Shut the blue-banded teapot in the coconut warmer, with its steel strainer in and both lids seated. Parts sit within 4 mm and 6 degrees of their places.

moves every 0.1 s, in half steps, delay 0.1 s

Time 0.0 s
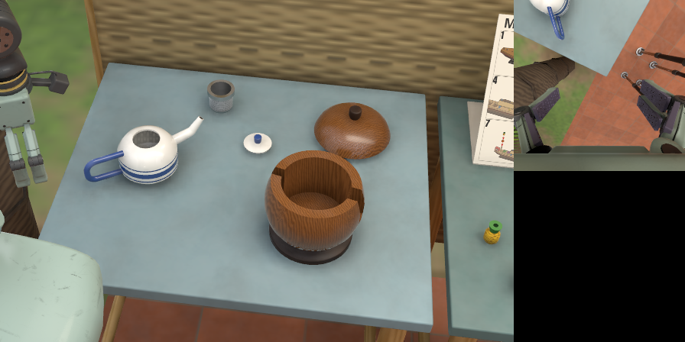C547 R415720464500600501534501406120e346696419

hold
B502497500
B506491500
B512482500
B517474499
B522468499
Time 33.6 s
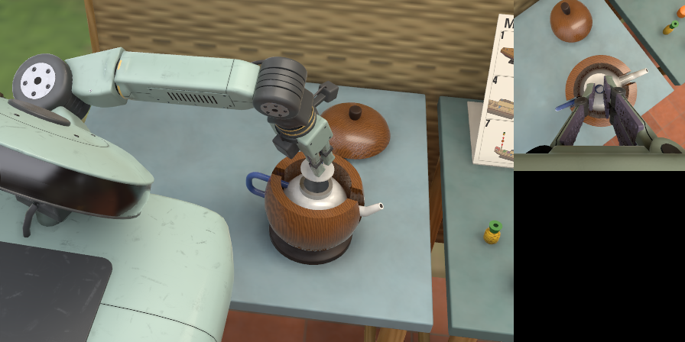C547 R531737480530590531572500430014e426701479

R502512498
R500506500
hold
hold
hold
R500508500
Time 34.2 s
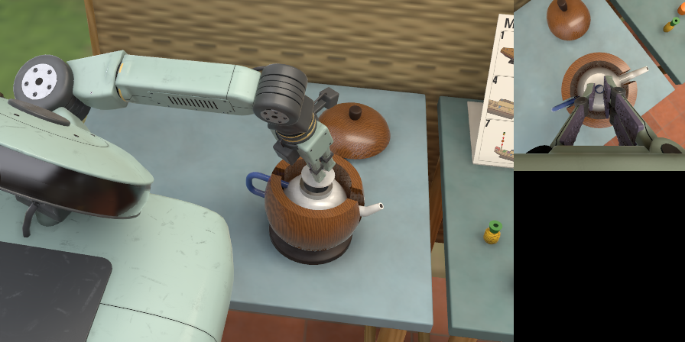C547 R531739479530590531572500430014e426702479

R498518498
R498522500
R498520500
R500514500
R500510500
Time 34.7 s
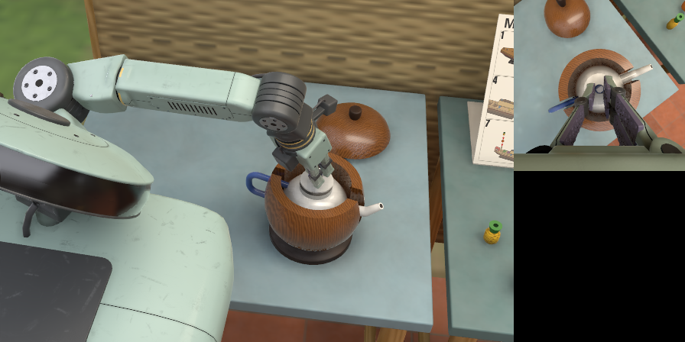C547 R531743479530590531572500430014e426704480

hold
hold
hold
R500500500500500500510
R500498500500500500517
hold
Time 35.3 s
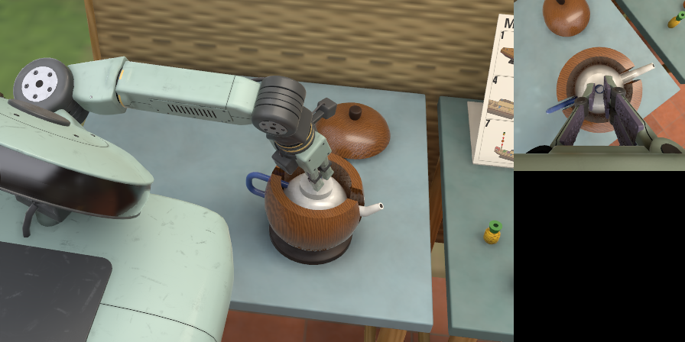C547 R531744479530590531572500430016e426704480

hold
hold
hold
hold
R500474502
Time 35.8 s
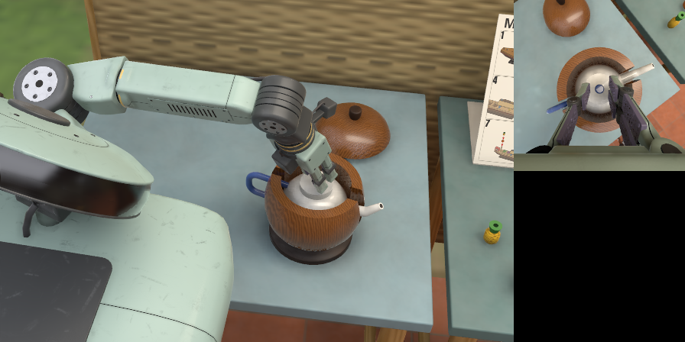C547 R531744479530590531572500430031e426704480

R502450508500500500504
R513450536502498500500
R528470569502496498507
R535486589502494496500e528508511
R535498595504492496500e528512513
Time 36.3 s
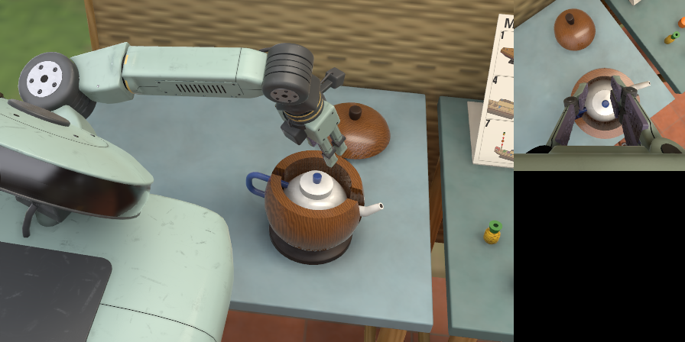C547 R536734492531589533574499432038e430701480

R535512595506492496500e530516515
R535524595506494496504
R533534593506494496500
R533538591506494496503
R533542587506494496500
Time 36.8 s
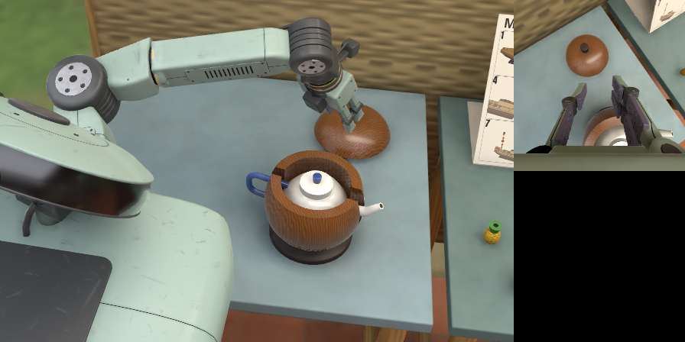C547 R545741517531587538578500437044e439706484

R532544585506494496500
R530546581504494496500
R528544575504494496500
R526538567504496496500
R520530555504496496503
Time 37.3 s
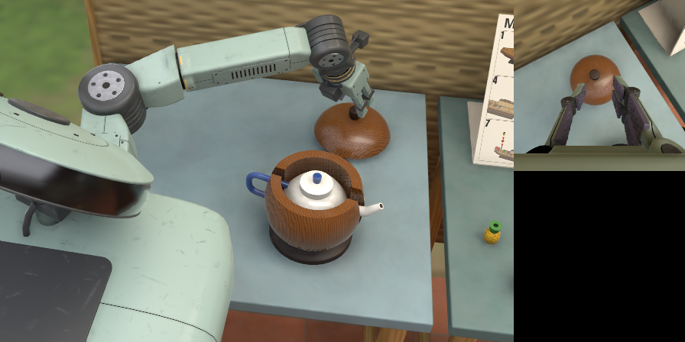C547 R553752538531586541581500441044e449714487

R515520538
R509514524504498498500
R506508512
hold
R502500502
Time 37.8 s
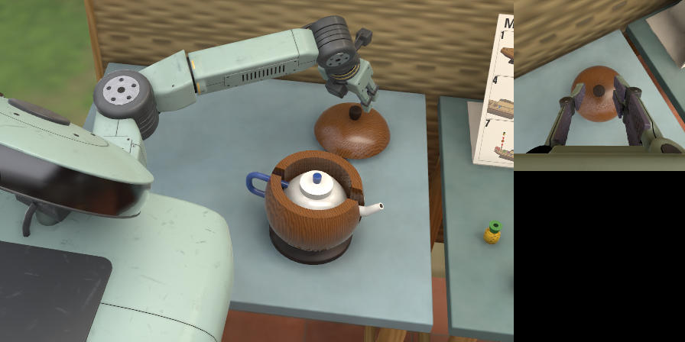C547 R556755544531584544582500442047e452716488

hold
hold
R500520500
R500536500
R498542500
R498536500
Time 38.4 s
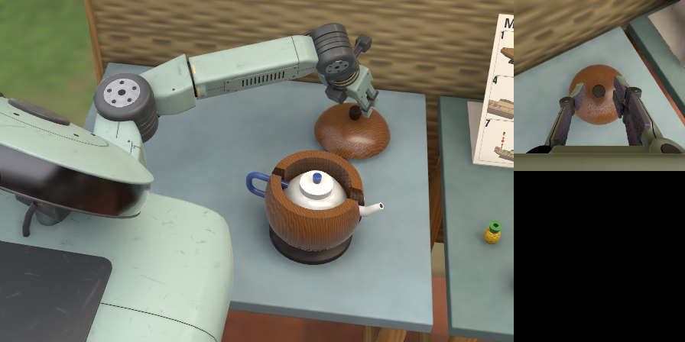C547 R556761544531584544582500442047e452719488

R500524500
R500514498
R500508498
hold
hold
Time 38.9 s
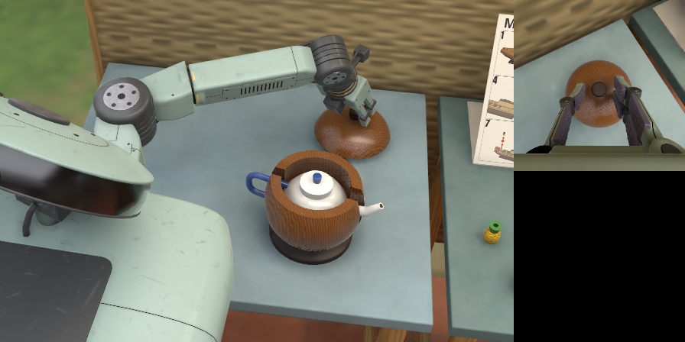C547 R556765544531584544582500442047e451721488

hold
hold
R500500500500500500468
hold
hold
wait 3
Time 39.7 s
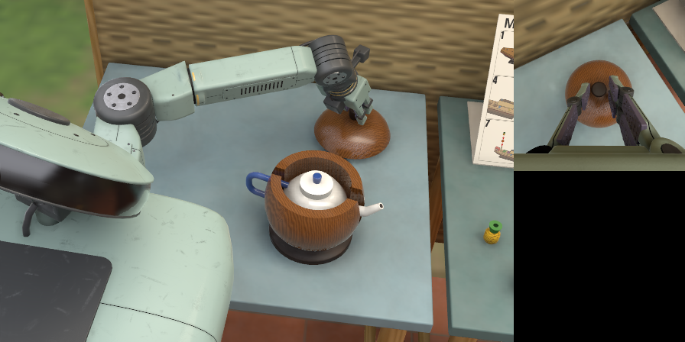C547 R556765544531584544582500442025e451721488

hold
hold
R500488500
R500468500
R496442490
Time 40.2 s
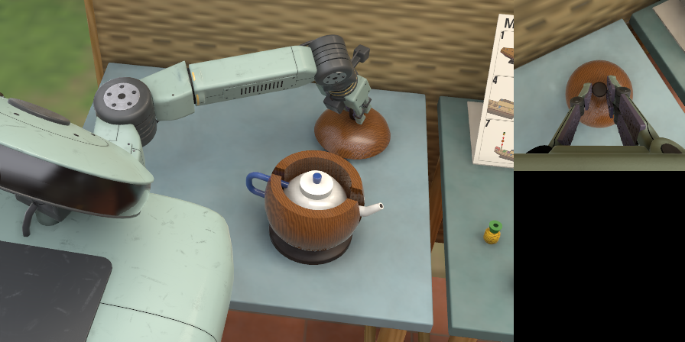C547 R556765544531584544582500442024e451720488

R491422474500502500500
R483414459
R481408451500504500500
R480410445500504500500
R478412439500504500500
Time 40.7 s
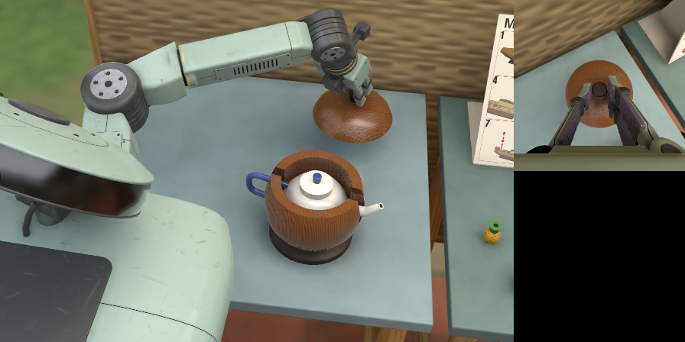C547 R552742535532584543580500441024e446707485

R476420433500504502500
R472426423500506502500e470466483
R468442415498506500500
R467458409498506500500
R465474403500508500500
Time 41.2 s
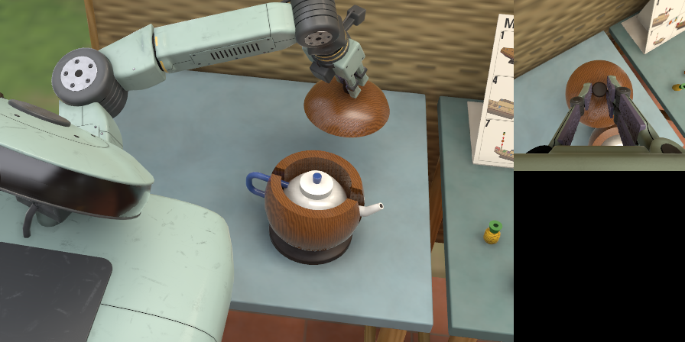C547 R545723515534584542578500437024e437699481

R463490399500508500500
R463500401498506502500
R465506405498506502500
R469508411498506500500
R470508423498506500500e476504493
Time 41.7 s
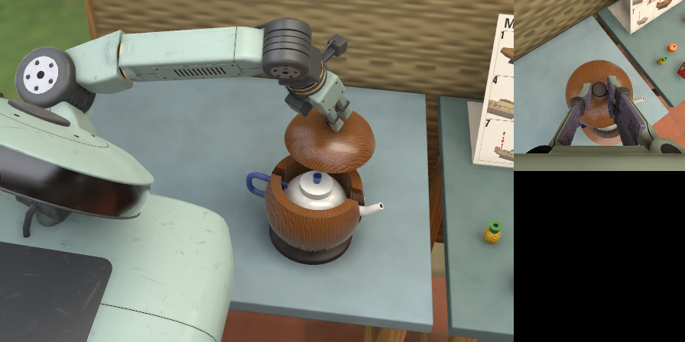C547 R535722489537584540574500432024e426696476

R480510445e486506498
R491516470
R496516490
R498510498
R500504500500502500500
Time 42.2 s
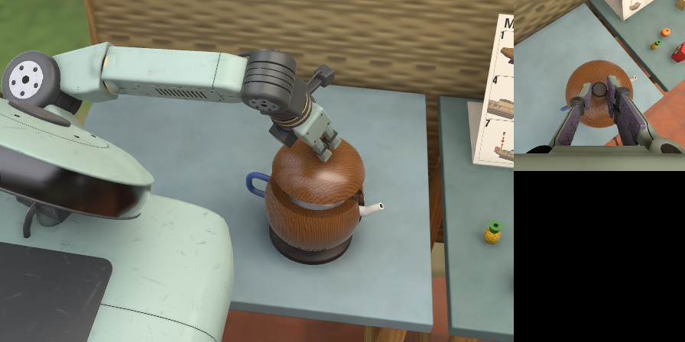C547 R531725479537584539572500431024e423697476

hold
hold
R500500500
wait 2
R498508500
R498516500
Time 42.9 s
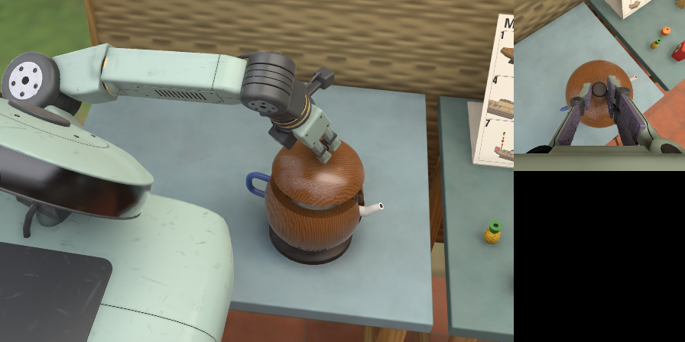C547 R531726479538584538572500430024e423698476

R498522500
R500524500
R500524500
R500520500
R500512500
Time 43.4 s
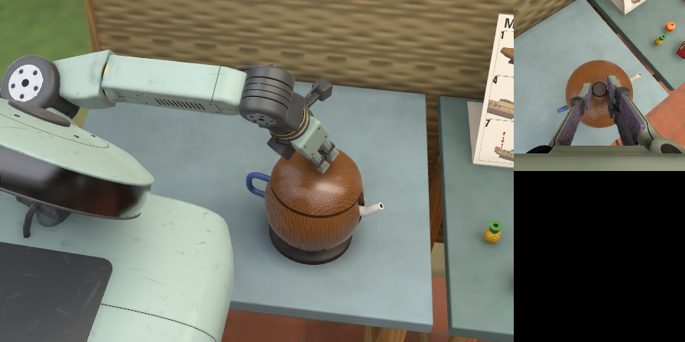C547 R531733479538584538572500430024e422700477

R500506498
hold
R498502500
hold
hold
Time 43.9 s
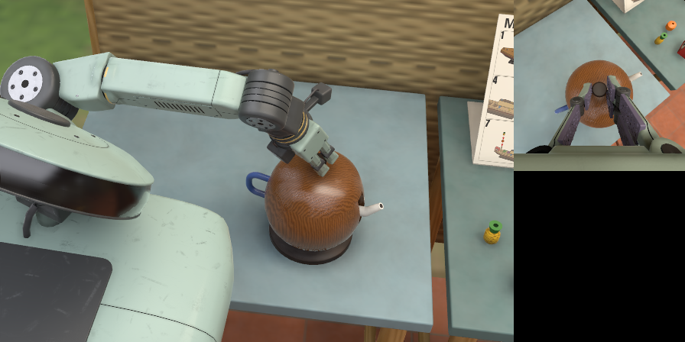C547 R531733479538584538572500430024e422701477

hold
R500500500500500500510
R500498500500500500517
hold
hold
hold
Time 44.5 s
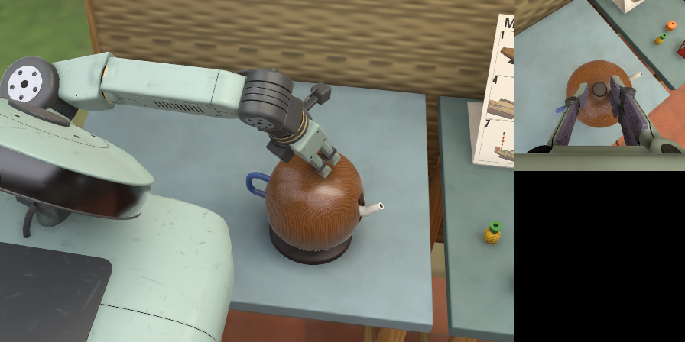C547 R531733479538584538572500430041e422701477

R500496500
R498470498
R492442492500500500510
R479424477
R467422465500500500516
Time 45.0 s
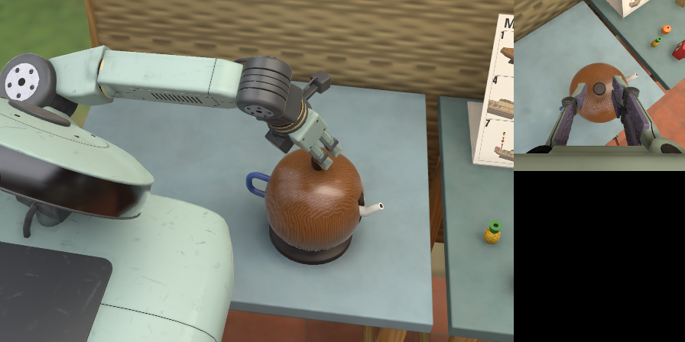C547 R529722477538584538572500430048e421696475

R463434461e488478484
R467446465500498502505
R477462475
R484478486
R490488494
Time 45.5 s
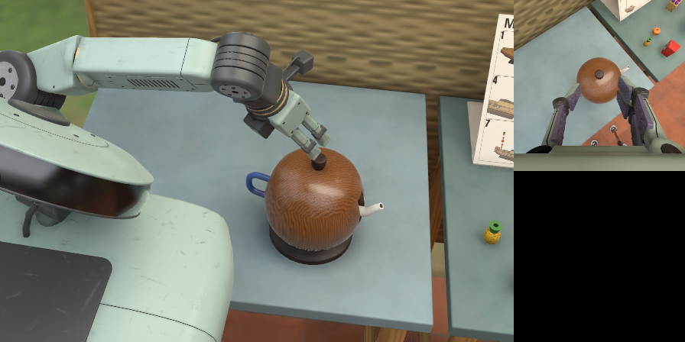C547 R521709469537584539572500431061e418691471

R496494496
hold
hold
hold
hold
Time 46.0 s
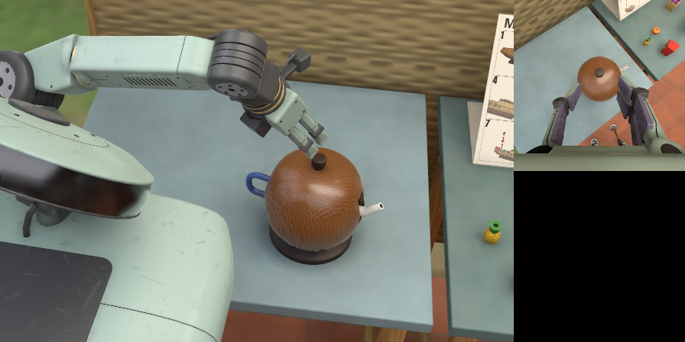C547 R520709468537584539572500431061e418691471

hold
hold
hold
hold
hold
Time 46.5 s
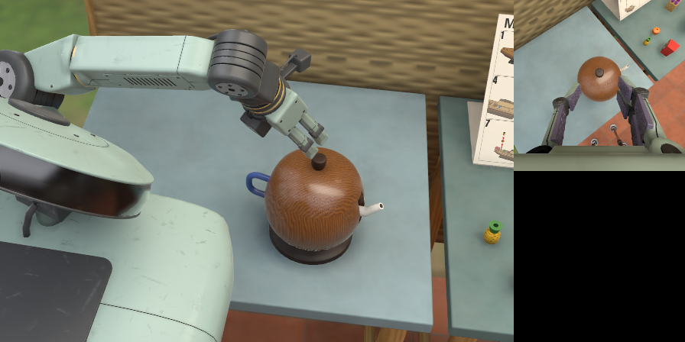C547 R521709468537584539572500431061e418691471

done
